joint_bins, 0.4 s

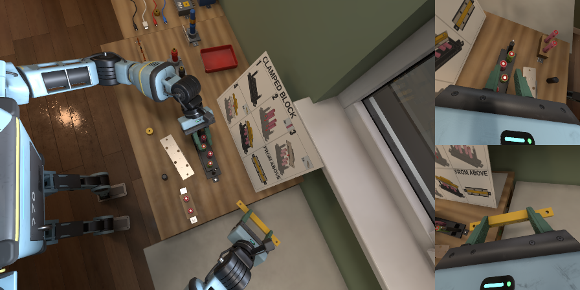R joints 98 41 -74 75 -101 45 -1, 722 -226 142, 63 41 -66, 54 -84 0, 79. L joints 80 26 -47 82 -99 73 -35, 606 74 112, 19 -67 -72, -96 -27 0, 30. Torso joints 445. Base. Camera 517 -154 919, 16 26 -95, 97 -21 11

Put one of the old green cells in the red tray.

128 128 128 128 128 128 128 159 119 128 126 124 126 119 119 67 128 128 128 128
